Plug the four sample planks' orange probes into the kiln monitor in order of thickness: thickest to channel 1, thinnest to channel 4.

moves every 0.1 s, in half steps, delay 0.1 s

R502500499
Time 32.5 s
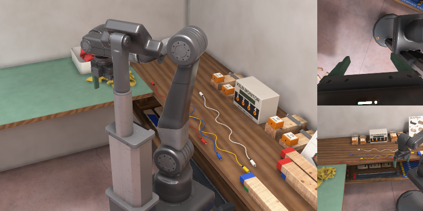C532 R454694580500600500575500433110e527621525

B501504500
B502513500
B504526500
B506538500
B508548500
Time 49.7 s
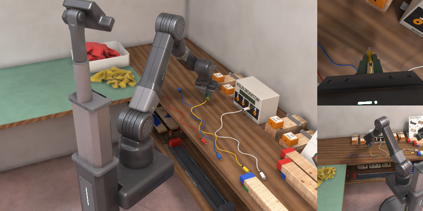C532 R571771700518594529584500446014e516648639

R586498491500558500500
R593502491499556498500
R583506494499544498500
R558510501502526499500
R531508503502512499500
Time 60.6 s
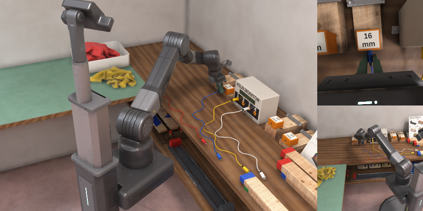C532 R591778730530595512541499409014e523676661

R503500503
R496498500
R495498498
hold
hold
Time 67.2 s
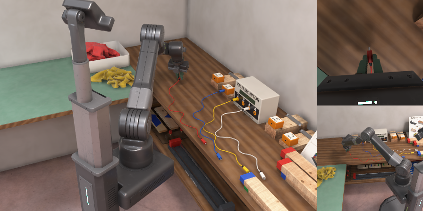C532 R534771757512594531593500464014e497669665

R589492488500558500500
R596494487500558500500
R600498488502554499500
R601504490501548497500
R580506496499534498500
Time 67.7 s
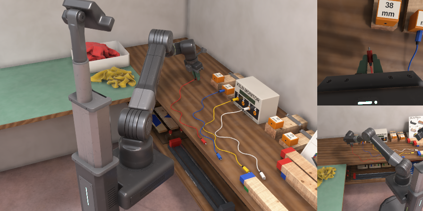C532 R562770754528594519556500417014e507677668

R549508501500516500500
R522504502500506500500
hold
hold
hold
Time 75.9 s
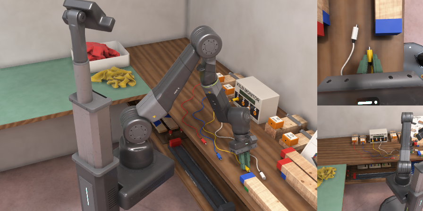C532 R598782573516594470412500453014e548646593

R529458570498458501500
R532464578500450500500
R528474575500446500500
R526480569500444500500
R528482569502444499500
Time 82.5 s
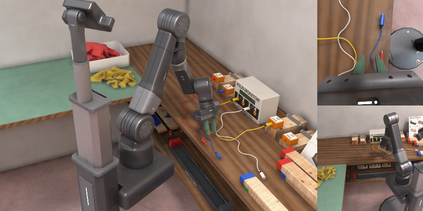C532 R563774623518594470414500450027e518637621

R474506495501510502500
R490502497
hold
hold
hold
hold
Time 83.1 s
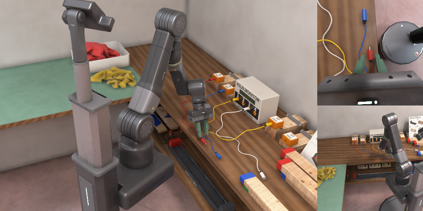C532 R556776622514594468409500459027e516637622

R500500500
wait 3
R499516498
R499532496
R499534496
R497528499
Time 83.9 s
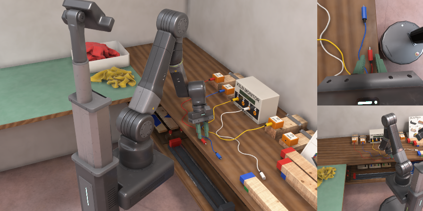C532 R556779622514594469409500459027e518640625

R497518499
R499506498502502499473
hold
R499500498500500500500
hold
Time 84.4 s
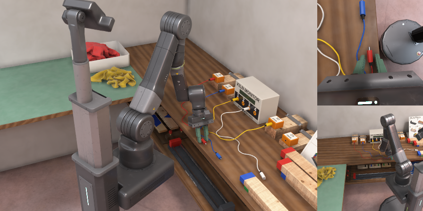C532 R556784622514594469408500460027e521643628

hold
hold
R500496500
R505482507500496500500
R512466521500492500500
R531454548500476500500
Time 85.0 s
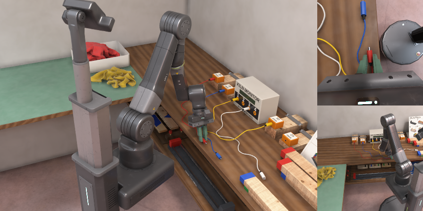C532 R557783623514594469409500458014e520642627

R548452572500460500500
R556458579500450500500
R553468578500444500500
R552474575502442499500
R551478573502440499500
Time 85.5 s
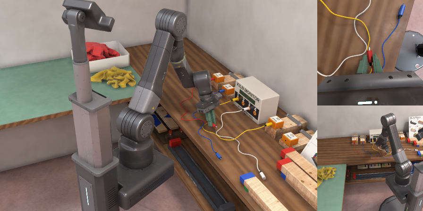C532 R570772641524594476431499427014e516639625

R550482571499440498500
R548486570499440498500
R548488572502440499500
R551490573502440499500
R554494574500440500500
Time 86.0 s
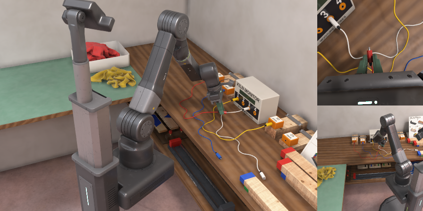C532 R584767661534594494482500402014e519642628

R557500577500442500500
R563510581502446499500
R562522579502452499500
R543530557500466500500
R523528528500482500500
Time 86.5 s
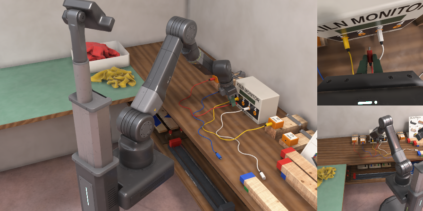C532 R601770683532594512534500406014e528651635

R507514508
hold
hold
hold
R509500501
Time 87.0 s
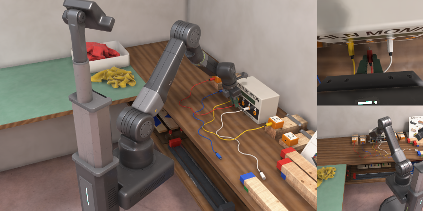C532 R604774687531594514541500409014e531656638

R518500502
R516500503
R512498504
R513498506
R517498506
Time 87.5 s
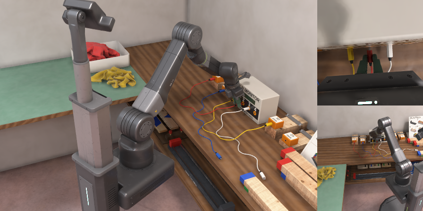C532 R607774688531594514541500409014e533657638

R523498510
R523500510
hold
R511500507
R503500501
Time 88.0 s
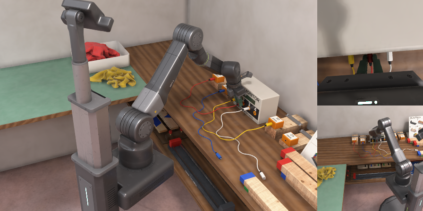C532 R609774688530595513541500409014e535660639

R495500498
hold
hold
R497498497
hold
R497498497500500500513
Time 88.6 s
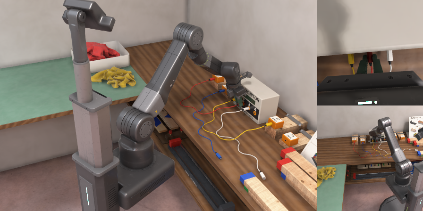C532 R609774688531594514541500409014e534658639

hold
hold
hold
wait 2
R497496499
R495480491
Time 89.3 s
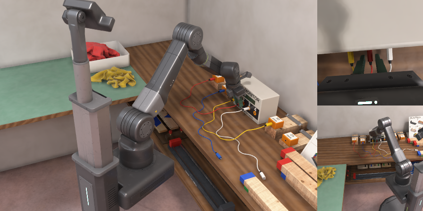C532 R609774688531594514541500409027e534658639

R492464479500504500500
R490454444500514500500
R490454412500526500500
R494466393500536500500
R496484388500540500500
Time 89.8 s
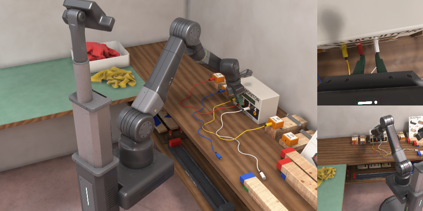C532 R607765677532594511531500405027e530649631

R501498389500544500500
R503502390499546498500
R505506393497548499500
R505508395498550501500
R508512397500552500500
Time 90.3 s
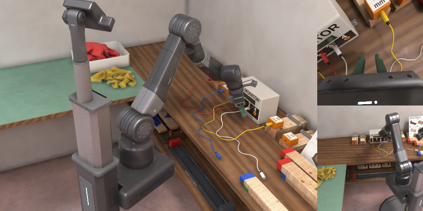C532 R607764647534594496489500401027e530643619

R508512397500552500500
R508512397500552500500
R506514397500552500500
R509516398498552501500
R509516398498552501500
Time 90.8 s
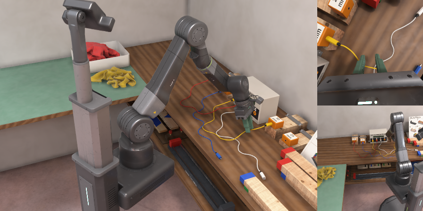C532 R609767618528594481442501418027e536643611

R510518396499550498500
R509516394499548498500
R508516392500546500500
R508516390500544500500
R509516388498540501500
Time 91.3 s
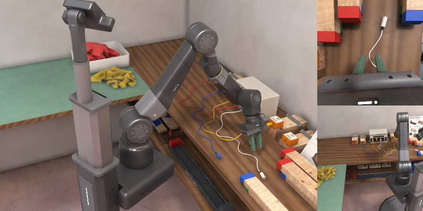C532 R612772592517594471413500450027e546646600

R508514390498534501500
R504510415499524498500
R500504444499514498500
R496500474
hold
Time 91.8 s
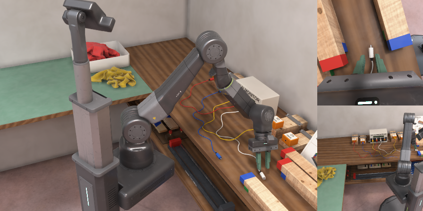C532 R614776563507594467402500480027e553649588

hold
hold
R498498501
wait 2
R496498501
hold
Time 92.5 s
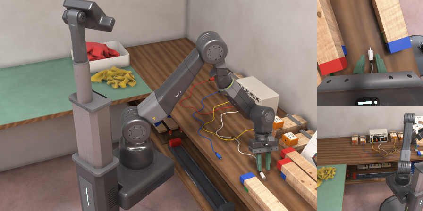C532 R614776563507594466402500481027e553649588

hold
hold
R496514500500502500500
R496530500
R496534500
R496528500
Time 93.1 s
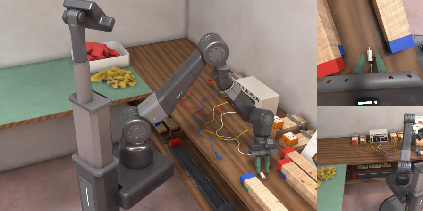C532 R613781563506594466402500481027e555651588

R497518499
R498506501500500500473
hold
R498498501
hold
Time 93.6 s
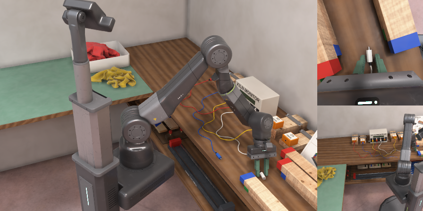C532 R613784563506594466402499481027e557654589

hold
hold
R498494501
R500480506499498498500
R503464514499490498500
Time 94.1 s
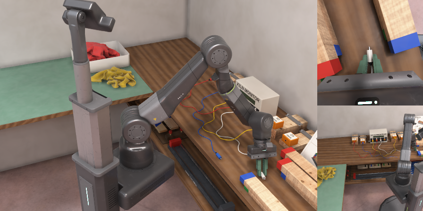C532 R613784563506594466402500481014e557654589

R505454535500472500500
R507452553500454500500
R507460559500446500500
R506470555500444500500
R507478553500444500500
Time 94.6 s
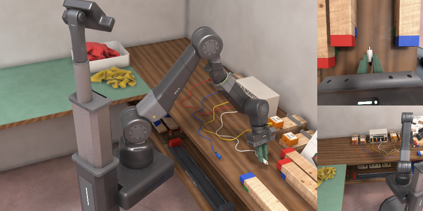C532 R616773575518594470415500447014e549646592

R506482551502444499500
R506486549502444499500
R509486548500444500500
R511492547500444500500
R515496546500444500500
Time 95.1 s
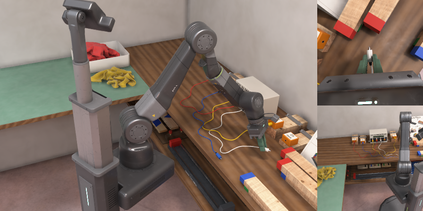C532 R619769589531594484455500411014e543643595

R521498545500444500500
R527502543500444500500
R533508541500444500500
R538514539500442500500
R550518537500442500500
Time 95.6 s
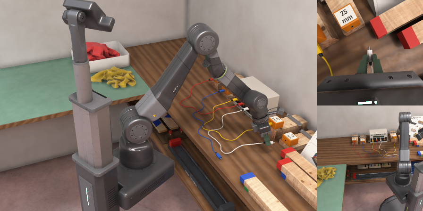C532 R627770601534594502507500400014e545645597

R556522535500446500500
R546520525500462500500
R532512516500480500500
R515504507
hold
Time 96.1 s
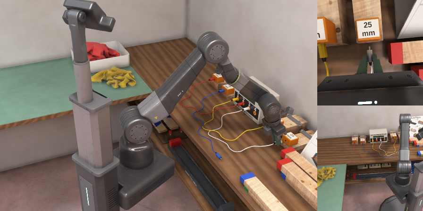C532 R639775608531594514541500409014e555654598

hold
hold
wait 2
R505498502
R513500506500498500500
R515500505
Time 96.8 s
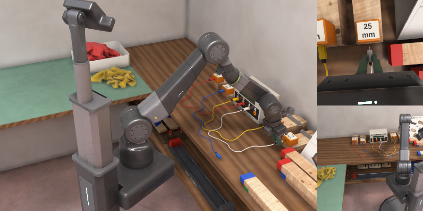C532 R640775608531594514540500409014e556654598

R512498504
R511496507
R516496509
R524498512
R521500511
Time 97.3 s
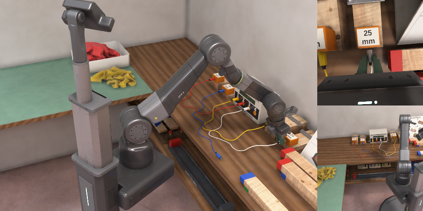C532 R643775609530594514541500409014e558657599

hold
R511500507
R503500503
R496498500
R494498500
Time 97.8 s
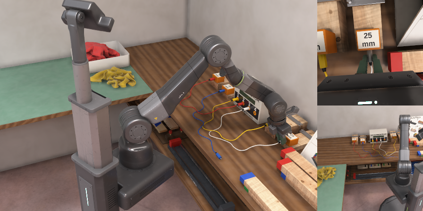C532 R645775609530594514541500409014e558657599

R494498500
hold
hold
R496498500500500500513
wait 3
R496498500
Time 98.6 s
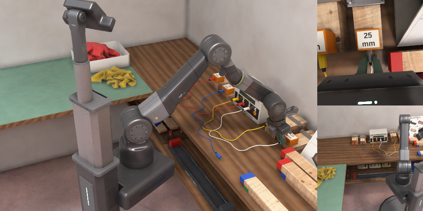C532 R645776609531594514541500409022e558657599

hold
R490490497
R478478491500502500500
R452466486499514498500
R424462480499534498500
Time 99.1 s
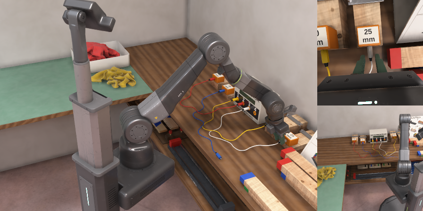C532 R641773608531594513539500408027e556654598

R406466478500548500500
R406476478500554500500
R412488482500558500500
R417494484500560500500
R420498485500560500500
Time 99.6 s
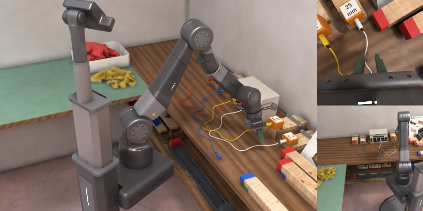C532 R617766603534594497492500400027e540641599

R422500487502560499500
R424504486502560499500
R424506486500560500500
R422510487500560500500
R420514487500560500500
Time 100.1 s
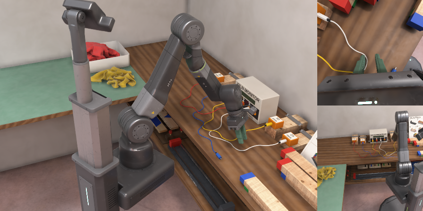C532 R596767599528594479440500420027e531636601

R415522485500558500500
R410530483501556502500
R419530484501546502500
R440526488500530500500
R465518492500516500500
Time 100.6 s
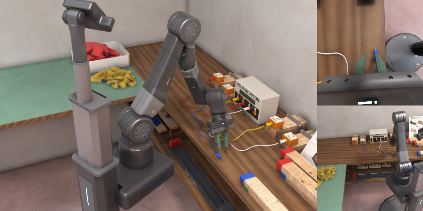C532 R574774596514594468409500458027e528636606

R486508497
hold
hold
hold
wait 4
R497516497502502499500
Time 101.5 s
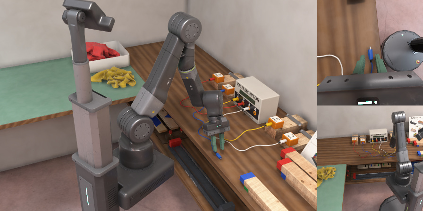C532 R571776595513594468408500462027e529637607

R496534495
R499536496
R499528498
R497516499
R497506499500500500473
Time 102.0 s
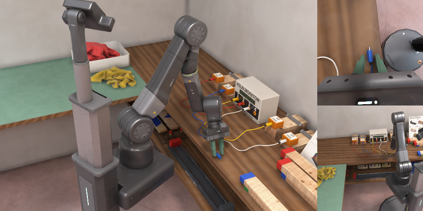C532 R571783595513594468407500463027e535642610

hold
hold
hold
R501496502
R505482509499496498500
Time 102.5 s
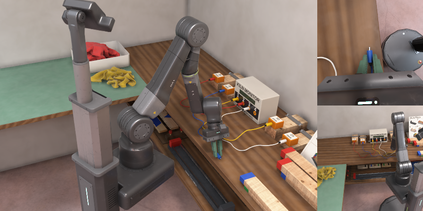C532 R571784595513594468407500463014e536642610

R513466523499490498500
R526460552500476500500
R540462579500458500500
R548470587500448500500
R546478583500442500500
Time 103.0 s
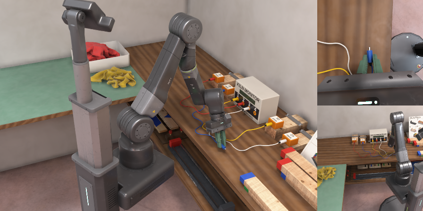C532 R577776606519594471416500446014e529639611

R545486579500440500500
R542488576500440500500
R540490572502440499500
R540492572502440499500
R542494572500440500500
